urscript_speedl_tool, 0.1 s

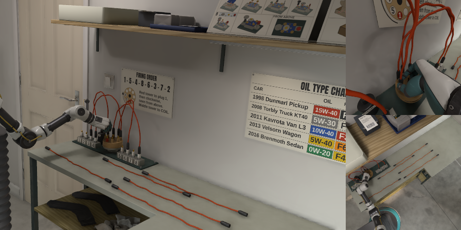R -342 666 2148, 20 78 59, 98 -14 -14, 2, tips 18 35 124, 16 58 125, 7 45 63, -10 43 56, -22 42 50. Base. Camera 1595, 2 25 97, 100 -6 0

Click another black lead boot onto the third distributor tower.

speedl(in_tool([-0.006, -0.005, 0.008, -0.07, 0.05, -0.03]), a=5)
rq_move(255)
set_thumb([0.000, 0.000, 0.000])
set_index([0.000, 0.000, 0.000])
set_middle([0.000, 0.000, 0.000])
set_ring([0.000, 0.000, 0.000])
set_little([0.000, 0.000, 0.000])
set_base([0.000, 0.000, 0.00])
